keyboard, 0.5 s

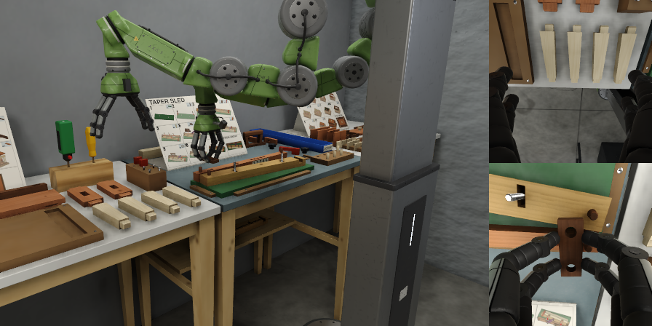R -121 336 1260, 1 100 1, -68 2 -74, 22, tips 19 -18 147, 18 20 147, -18 20 146, -18 -19 146. L -325 193 1006, 0 100 0, 73 0 68, 126, tips 18 74 147, 18 -74 147, -18 -74 147, -18 74 147. Base. Camera 436, 0 27 96, 100 -1 0

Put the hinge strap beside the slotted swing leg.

R> a12 f9 s24 e4 x15
